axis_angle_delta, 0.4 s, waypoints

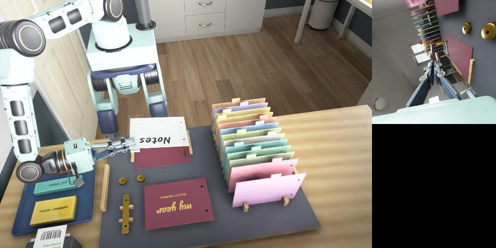R 475 32 124, -23 97 -12, 0 -12 -99, 3. Base. Camera 1020 153 745, -69 8 -72, 16 99 -5

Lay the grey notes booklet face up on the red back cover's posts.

position: 0.0 0.0 -0.6; rotation: -0.56 -0.74 -0.37 0.3; gripper: 0.0
base: 0.0 0.0 0.0
